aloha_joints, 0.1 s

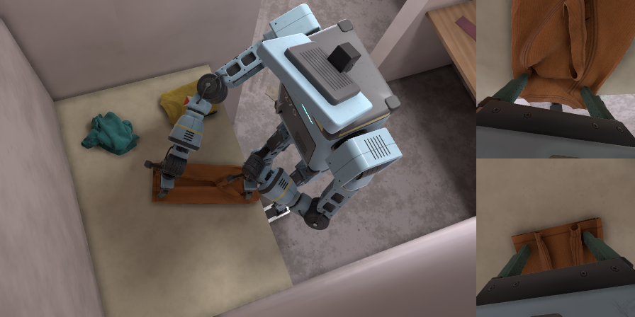R joints 75 1 -95 44 58 -63 -105, 593 -68 20, 29 -10 -95, -37 -93 -1, 105. L joints 21 15 -51 114 19 -109 36, 270 73 18, 0 1 -100, -36 -93 -1, 105. Torso joints 511. Base. Camera 677 468 1670, -24 -29 -93, -91 40 11
[0.368, 0.264, -0.893, 1.982, 0.337, -1.898, 0.621, 0.95, 1.311, 0.022, -1.662, 0.760, 1.016, -1.092, -1.825, 0.95, 0.511, 0.000, 0.000, 0.000]

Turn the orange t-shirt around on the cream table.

[0.348, 0.177, -0.914, 1.946, 0.268, -1.910, 0.726, 0.95, 1.312, 0.045, -1.680, 0.805, 0.984, -1.043, -1.879, 0.95, 0.510, 0.000, 0.000, 0.000]
